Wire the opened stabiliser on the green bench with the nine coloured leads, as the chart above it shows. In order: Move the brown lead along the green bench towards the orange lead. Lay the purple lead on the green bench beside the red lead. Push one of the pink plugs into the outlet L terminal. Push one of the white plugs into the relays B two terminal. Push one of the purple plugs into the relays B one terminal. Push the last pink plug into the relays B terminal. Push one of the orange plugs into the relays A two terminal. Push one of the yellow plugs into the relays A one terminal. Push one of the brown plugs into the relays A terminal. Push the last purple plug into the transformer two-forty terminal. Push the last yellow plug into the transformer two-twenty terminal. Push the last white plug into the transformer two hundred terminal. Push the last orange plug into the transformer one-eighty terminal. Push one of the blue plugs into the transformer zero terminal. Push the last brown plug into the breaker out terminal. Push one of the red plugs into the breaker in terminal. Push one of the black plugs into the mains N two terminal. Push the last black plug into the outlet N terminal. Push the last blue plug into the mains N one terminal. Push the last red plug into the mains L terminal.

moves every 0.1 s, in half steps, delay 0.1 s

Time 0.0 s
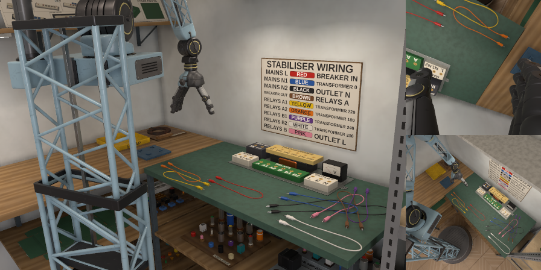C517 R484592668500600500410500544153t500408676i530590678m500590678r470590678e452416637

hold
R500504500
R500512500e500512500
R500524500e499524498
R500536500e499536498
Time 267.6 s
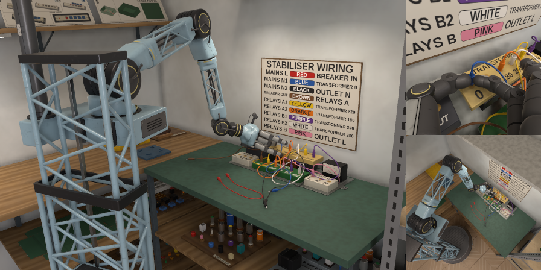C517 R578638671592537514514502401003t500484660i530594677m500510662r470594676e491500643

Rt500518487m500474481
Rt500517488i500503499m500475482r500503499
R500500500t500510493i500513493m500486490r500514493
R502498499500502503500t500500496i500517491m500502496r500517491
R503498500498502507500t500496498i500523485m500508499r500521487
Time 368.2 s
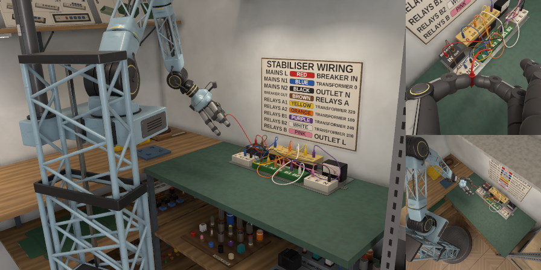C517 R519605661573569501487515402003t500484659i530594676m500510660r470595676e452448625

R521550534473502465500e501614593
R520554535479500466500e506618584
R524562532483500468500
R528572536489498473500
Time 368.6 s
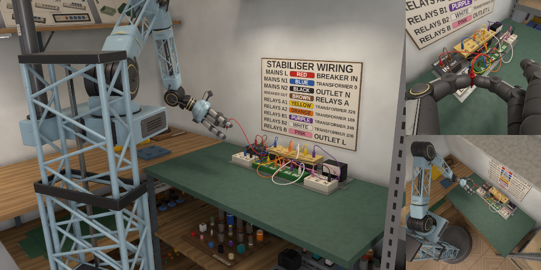C517 R523614668587548488486500401004t500484659i530594676m500510660r470595676e451470644

R532580538495498476500e505628559
R538588536498498484500e524620545
R540592532
R536582528
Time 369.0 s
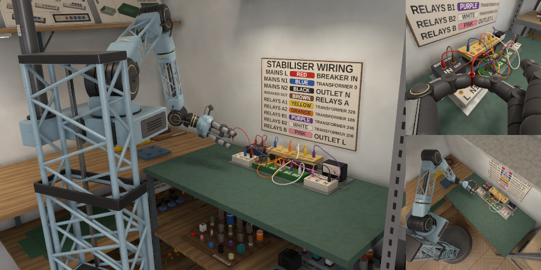C517 R530629675593533485485496401004t500484659i530594676m500510660r470595676e452496656

R529566521
R517542512
hold
hold
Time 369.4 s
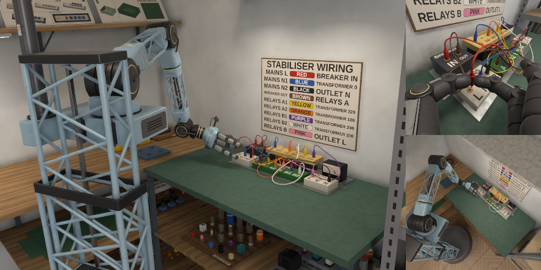C517 R536643680594532485486496401004t500484659i530594676m500510660r470595676e456510660

R500500500
hold
hold
R503502500506500495500
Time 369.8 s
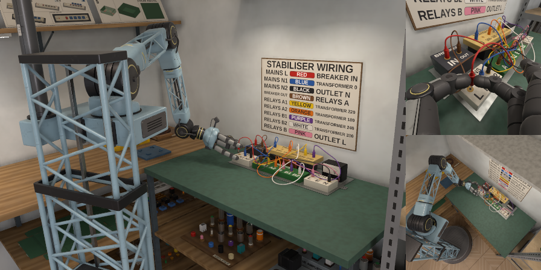C517 R536644680594532486486497401004t500484659i530594676m500510660r470595676e456511660

R506506501510500490500
R504512499
R502514499
R502514499
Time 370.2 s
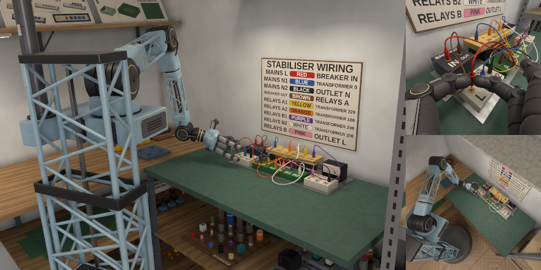C517 R536645680595529487486502401004t500484659i530594676m500510660r470595676e455514661

R500516500
R500516500
R500514500
R500510500
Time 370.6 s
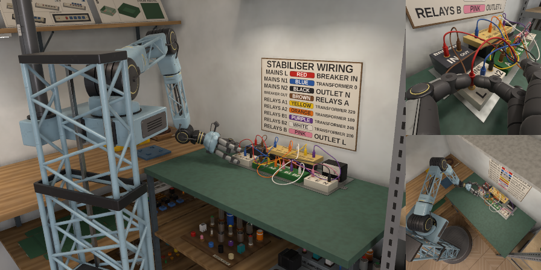C517 R537648680595528487486502401004t500484659i530594676m500510660r470595676e455517661

hold
hold
R500500500t500513491m500481488
Rt500505497m500493496
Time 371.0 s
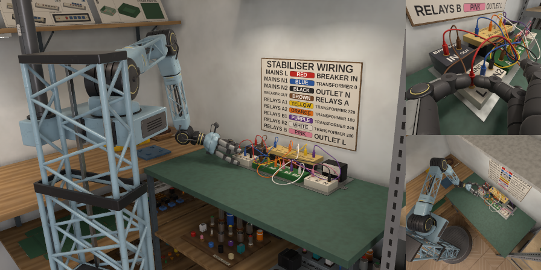C517 R537649680595528487486502401004t500484659i530594676m500510660r470595676e455518661

R503498500t500499500m500500501
R507498500m500501500
R513496500497500500500t500499500
R514496499t500498500m500502500
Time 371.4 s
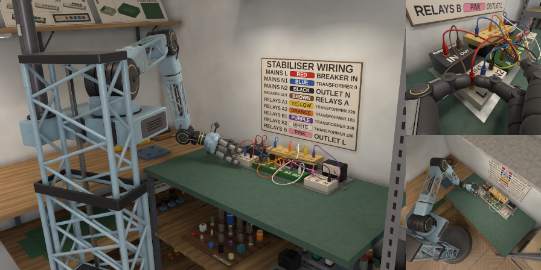C517 R537649680595529487486501401005t500483659i530594676m500511660r470595676e455518661

R512496499t500496500m500504500
Rt500493500i500510495m500508500r500510495
Rt500494499i500517491m500508499r500517491
Rt500498499i500517490m500505500r500519489
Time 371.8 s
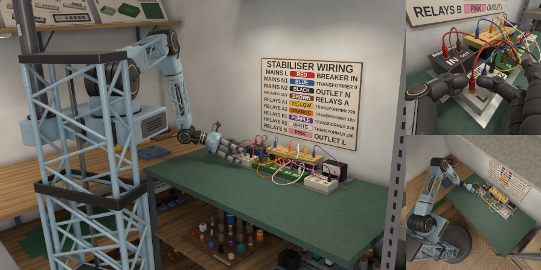C517 R539648680595528487486500401015t500478659i530599674m500516660r470600674e456517661

R500500500t500502499i500516489m500501500r500516489
Rt500506499i500516488m500497500r500515488
Rt500507500m500495500
Rm500495500
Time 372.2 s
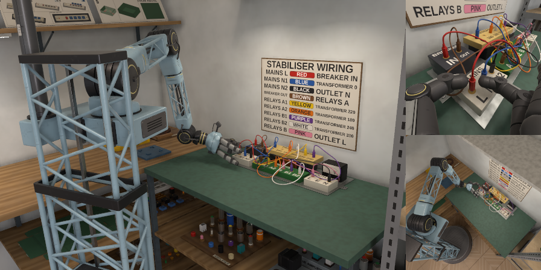C517 R539648680595528487486500401015t500480658i530621660m500518660r470621660e456517661

Rm500495500
Rt500498500m500498500
Rt500503498i500498501m500493496r500498502
Rt500509494i500495504m500484490r500493506
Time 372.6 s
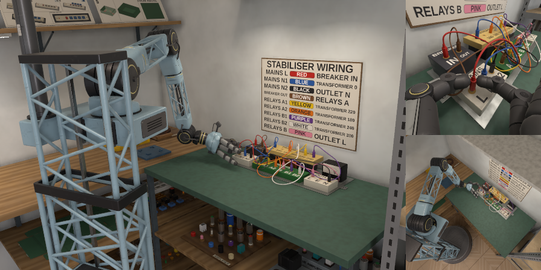C517 R539648680595528487486500401010t500482658i530624657m500515661r470625657e456517661

Rt500515491i500493506m500477485
Ri500492506m500479486r500492506
R500500500t500515492i500492506m500478486r500492506
R500502500i500492506r500492506
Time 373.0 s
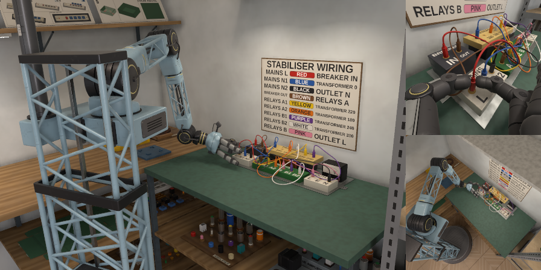C517 R539648680595528487486500401005t500484656i530616664m500512659r470616664e456518661

R500508500i500492505r500492505
R499514498i500492505r500492505
R499518498i500492505r500492505
R499520498i500492505r500492505
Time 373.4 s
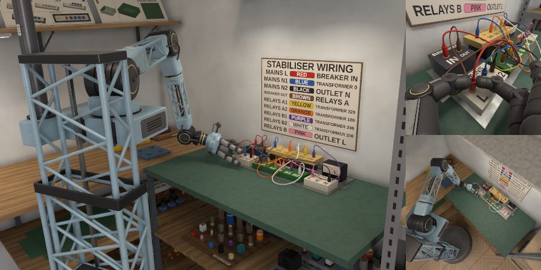C517 R539649680595528487486501401005t500485656i530607670m500513659r470607670e456518661

R499520498t500513493i500492504r500493504
R499518498
Ri500496502m500477486
Ri500496502r500498500
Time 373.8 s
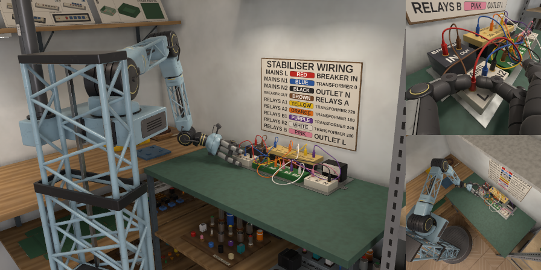C517 R539650680595528487486501401005t500485656i530598675m500513659r470599675e457520661

hold
Rr500498501
R499510498i500499500r500497501
R499504498
R499500498
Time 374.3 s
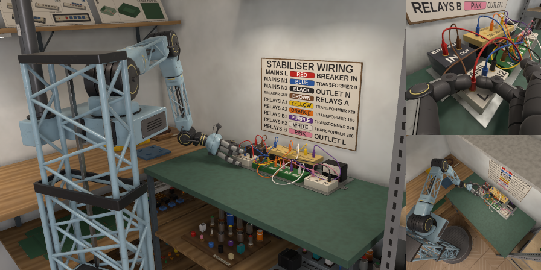C517 R539650680595528487486501401005t500485656i530594677m500513659r470596676e457519661

R499496498
R499496498
hold
hold
Rt500508496m500485492
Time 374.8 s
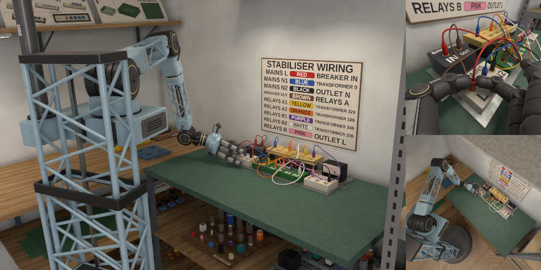C517 R539650680595528487486500401005t500485657i530594676m500513659r470594676e457519661

Rt500501499m500497499
Rt500499500m500499500
Rm500500499
R496498501t500500499m500500499
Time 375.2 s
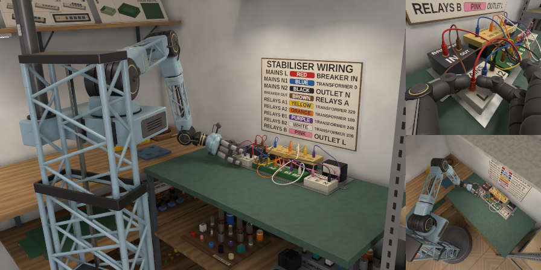C517 R539650680595528487486500401008t500483657i530594676m500514660r470594676e456519661

R491496502t500499499m500501499
R479490506t500496499m500503499
R467484510t500491501i500514493m500509499r500514493
R456478521t500489501i500520489m500511500r500520489
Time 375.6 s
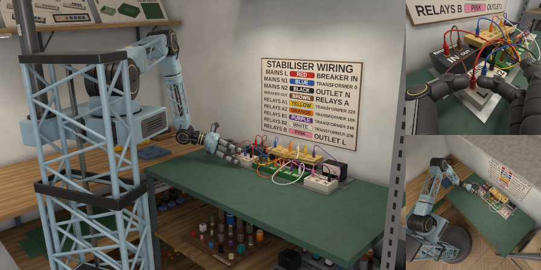C517 R536648680595528487486500401012t500481656i530595676m500516659r470594676e455518661

R448474535t500488503i500520488m500512501
R443466547t500488501i500516489m500511501r500515489
R440462546t500488505i500512491m500511504r500512491
R452456517501500504500t500492503m500509504
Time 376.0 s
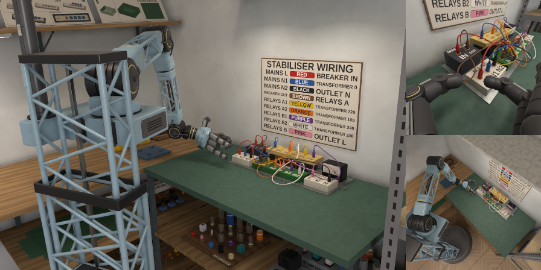C517 R525642688595529487487500401039t500468658i530618662m500530660r470616663e450513662

R472452476500500510500t500495503i500504496r500506496
R487450434502498516500t500498501
R493456409502496519500i500502498
R499464397502492519500i500505496r500501499
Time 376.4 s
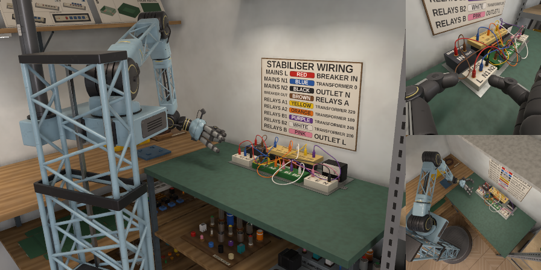C517 R519632681593536489488500401053t500461662i530621660m500537664r470624657e448499658

R504470396501488517500
R507472391501484517500i500502498
R509474387501482517500
R511478380499482516500
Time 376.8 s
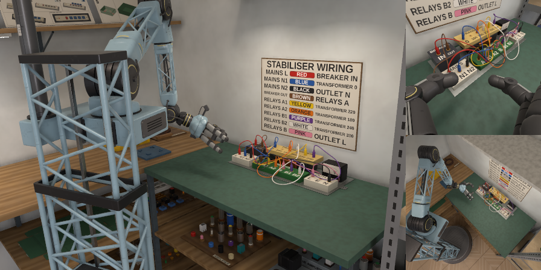C517 R520626656587549501501501400053t500461662i530625657m500537664r470625657e454477647

R515480378499480511500
R518484385499480506500
R520486399498482501500
R523492422500488500500
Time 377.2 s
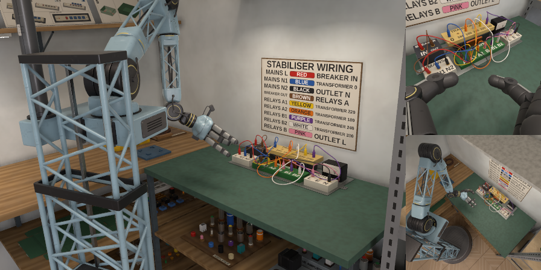C517 R523622635584553512513500401053t500461662i530624657m500537664r470625657e461471642

R523494445500494500500
R515498471
R506500488
hold
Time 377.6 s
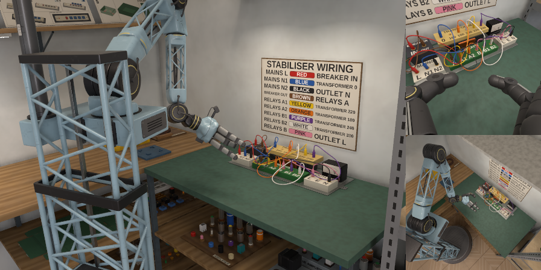C517 R527622626583553515518501402053t500461662i530624657m500537664r470625657e468471639

hold
R492508536499506496500t500503496m500496496
R482518575501512492500t500502499m500497499r500499501
R471528610501518489500t500507498i500495504m500488497r500495505
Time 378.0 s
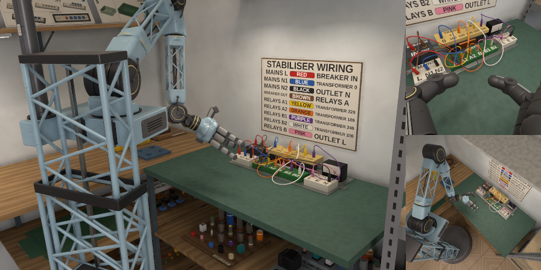C517 R526623630585552513515500401050t500463660i530624657m500535662r470625657e467472640

R469536627500522487500t500501498i500500499m500499499r500499500
R476542632500524490500t500501500i500501500m500498498r500499500
R484548631500524490500t500499499i500503497m500503499r500503498
R497552621500522490500i500502499
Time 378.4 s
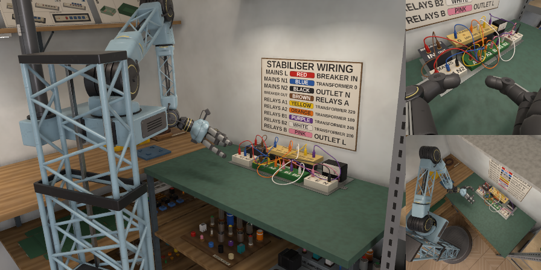C517 R521630655589545499499500400043t500465659i530624657m500531660r470622658e454482650

R512554607500518490500
R532558584501514492500
R548558562500510493500
R557550535
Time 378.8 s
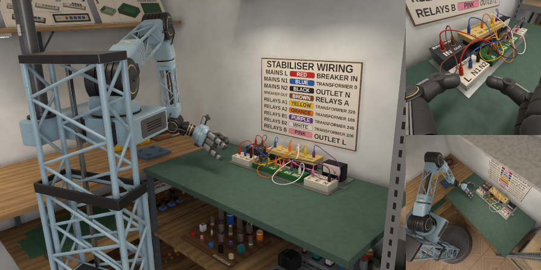C517 R525643677591538486485500401044t500465658i530625657m500532660r470625657e454505659

R553538513
R533520500
R513506497
hold
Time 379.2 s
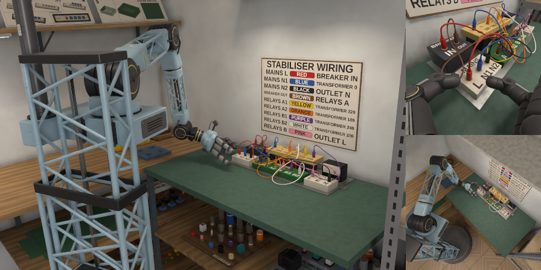C517 R533648679592537485484500401044t500465658i530625657m500532660r470625657e458511660

hold
hold
R502500499
R500500497
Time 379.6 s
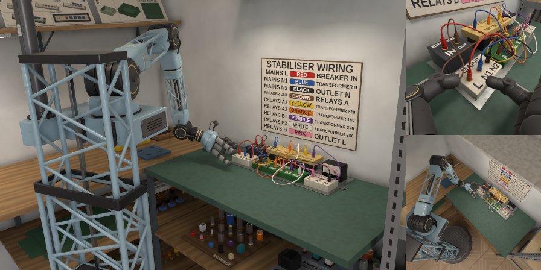C517 R533648679592537486485500401044t500465658i530625657m500532660r470625657e458511659

hold
hold
hold
R522502496
R540504492
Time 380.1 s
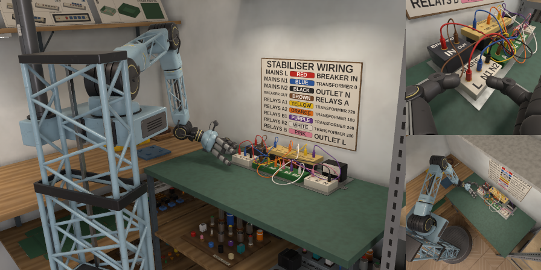C517 R534649679592537486485500401044t500465658i530625657m500532660r470625657e459511659

R545506486
R533504484
R525502481
R523500480
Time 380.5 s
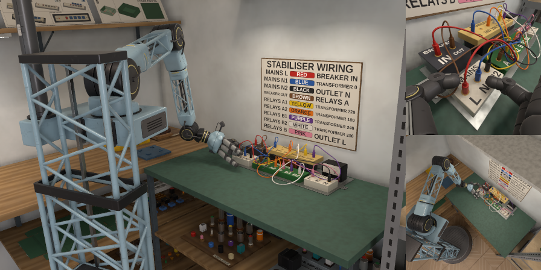C517 R541649676592537486485500401044t500465658i530625657m500532660r470625657e462512659

R521502484
R516502488
hold
R503500498
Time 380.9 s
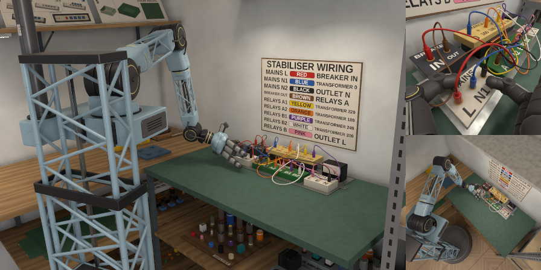C517 R545650673592537486485500401044t500465658i530625657m500532660r470625657e464512658

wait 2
Rt500504500m500498500
Rt500507500m500495500
hold
Rt500505500m500495500
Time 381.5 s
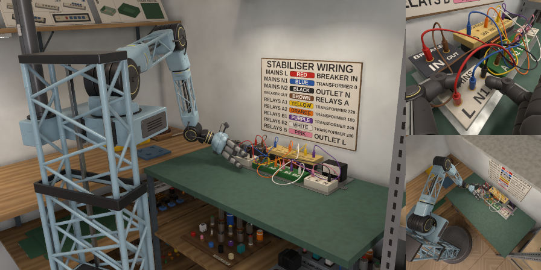C517 R545650673592537486485500401037t500469658i530625657m500529660r470625657e465512658

Rt500503500m500495500
Rt500503500m500495500
Rm500495500
Rt500503500m500495500
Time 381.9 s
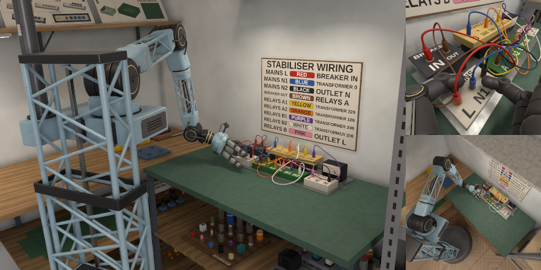C517 R545650673592537486485500401028t500473658i530625657m500524660r470625657e465512658

Rt500503499m500495500
Rt500504499m500495500
Rt500504500m500495500
Rt500504500m500495500
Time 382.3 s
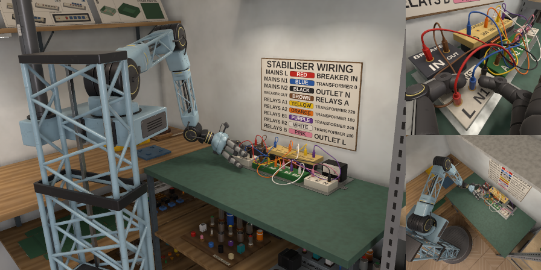C517 R545650673592537486485500401017t500477658i530625657m500517660r470625657e465512658

Rt500504500m500495500
Rt500504500m500495500
Rt500504500m500499500
Rt500505500m500501500
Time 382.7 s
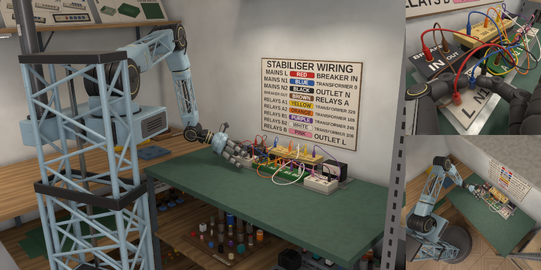C517 R545650673592537486485500401010t500480658i530625657m500513660r470625657e465512658

R500500500t500502498m500495497r500499501
Rt500508495i500496503m500485492r500494505
Rt500513492i500493506m500476486r500493506
Rt500515491i500492506m500475484r500492506
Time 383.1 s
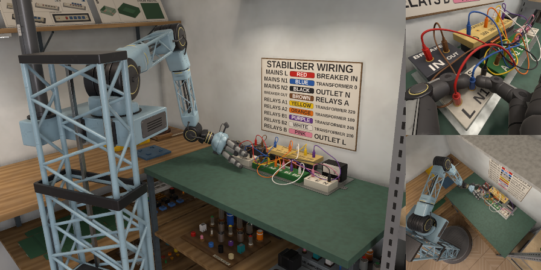C517 R545650673592537486485500401006t500483657i530621660m500511659r470620661e465512658

Ri500492506r500492506
Ri500492506r500492506
Ri500492505m500476485r500492505
Ri500492505r500492505
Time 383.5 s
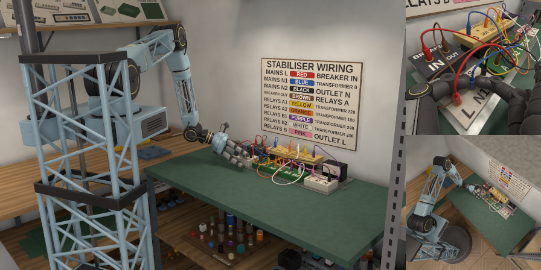C517 R545650673592537486485500401005t500483657i530613666m500511659r470612667e465512658

Ri500492505r500492505
Rt500515491i500492505r500492505
Ri500492505r500492505
Ri500492504r500493503
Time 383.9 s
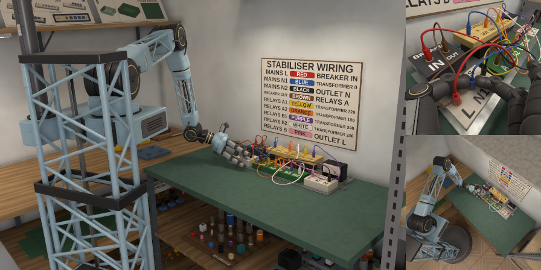C517 R545650673592537486485500401005t500483657i530603672m500511659r470602673e465512658

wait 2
Ri500497501r500498501
hold
R500496500
hold
R500496500
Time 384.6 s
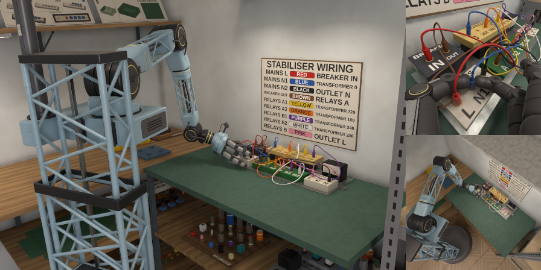C517 R545650673592537486485500401005t500483657i530594676m500511659r470595676e465512658

hold
hold
R498500501
R498506501
R498508501
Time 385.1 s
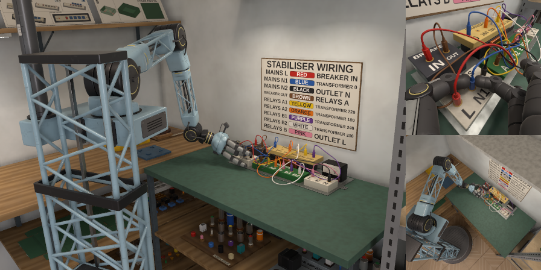C517 R545650673592537486485500401005t500483657i530594676m500511659r470595676e465512658

R499512498
hold
hold
R498510501
hold
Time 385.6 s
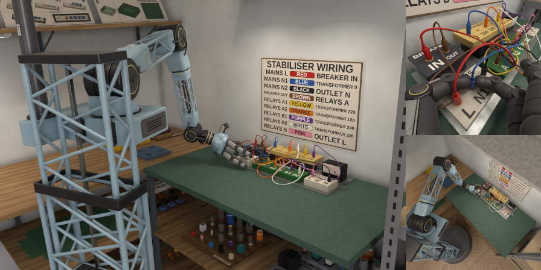C517 R545650673592537486485500401005t500483657i530594676m500511659r470595676e465513658

hold
R499506498t500513493i500503499m500478487r500502499
R499502498t500504497i500514493m500491494r500514493
R500500500t500495500i500521487m500506499r500524486
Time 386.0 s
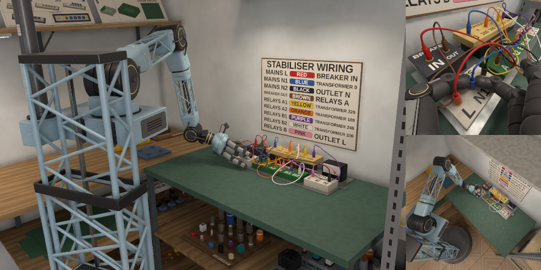C517 R545650673592537486485500401005t500483657i530595676m500511659r470595676e465513658

R500500500t500492501i500524484m500512501r500522486
Rt500491501i500518487m500513501r500517487
Rt500494501i500511492m500509501r500507494
Rt500497500m500503500r500505496
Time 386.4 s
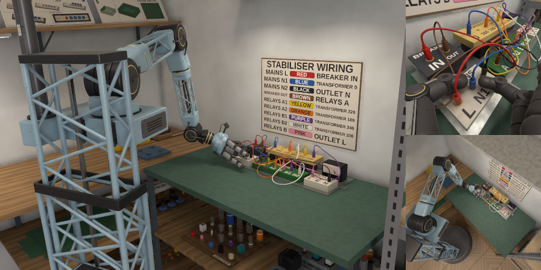C517 R545650673592537486485500401021t500477658i530620661m500521660r470619662e465513658

Rr500503497
Rt500505500m500498500
Rt500506500m500495500
Rr500502498
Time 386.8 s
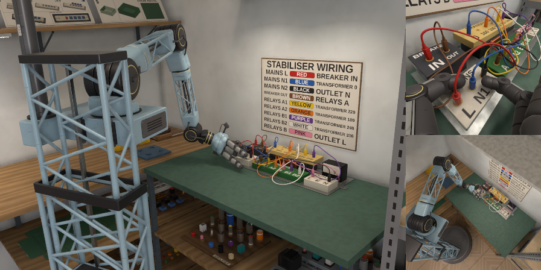C517 R545650673592537486485500401026t500475657i530625657m500524660r470623659e465513658

Rt500503500m500495500
Rt500502500m500495500
Rt500502500m500495500
Rt500503500m500495500
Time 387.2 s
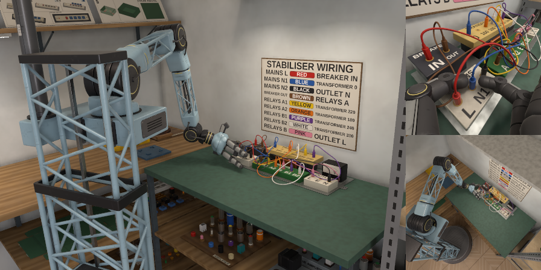C517 R545650673592537486485500401015t500480658i530625657m500518660r470622660e465513658

Rt500504500m500495500
Rt500499500m500495500
Rt500502499m500496498
Rt500508495i500497503m500486492r500499500
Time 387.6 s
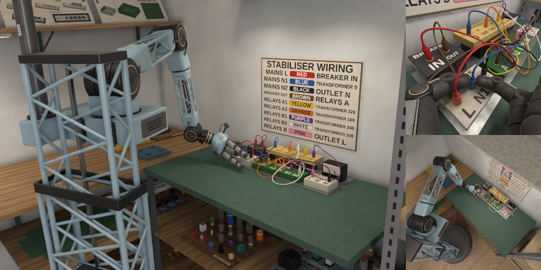C517 R545650673592537486485500401009t500481658i530625657m500513661r470622660e465513658

R500500500t500515492i500493506m500478486r500496503
Rt500516491i500491507m500476484r500493506
Ri500492506r500494504
Ri500492506r500496503
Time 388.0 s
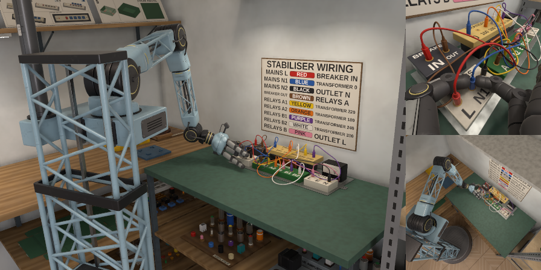C517 R545650673592537486485500401005t500483657i530617663m500511659r470614666e465513658

Rt500515491i500492505r500496503
Ri500492505r500494504
Ri500492505r500497502
Ri500492505
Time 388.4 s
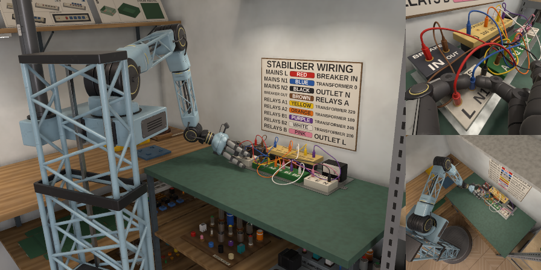C517 R545650673592537486485500401005t500484657i530608670m500512659r470608671e465513658

Ri500492505r500499500
R498496501
R498494501i500496502r500497501
R500490500i500498500r500495503
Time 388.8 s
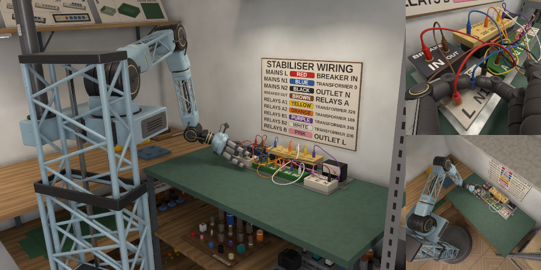C517 R545650673592537486485500401005t500484657i530599675m500512659r470606671e465513658

Ri500499500m500476484r500494503
R499490498i500498501r500494503
hold
Ri500497501r500496502
